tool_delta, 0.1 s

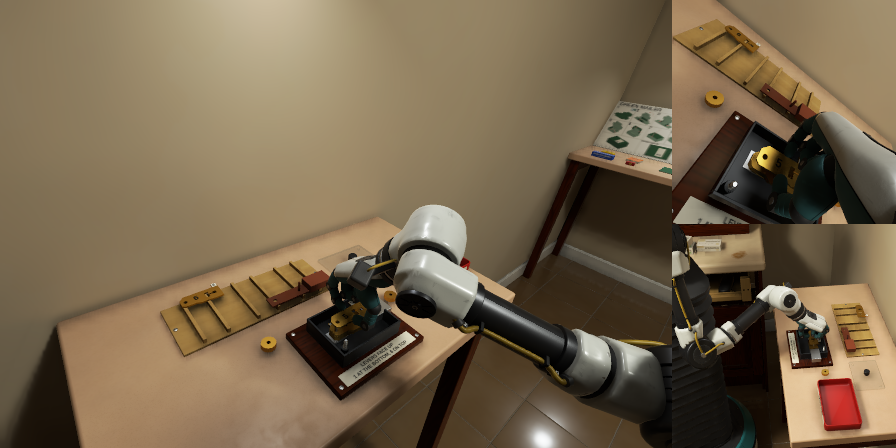R 59 405 435, -1 100 -2, -63 1 77, 13, tips 17 27 107, 17 65 108, 7 45 63, -11 43 56, -22 41 51. Base. Camera 1313, 4 47 88, 100 -9 0

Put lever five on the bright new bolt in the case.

R499498502500500500487t500512495i502488494m500500500r500500500l500500500
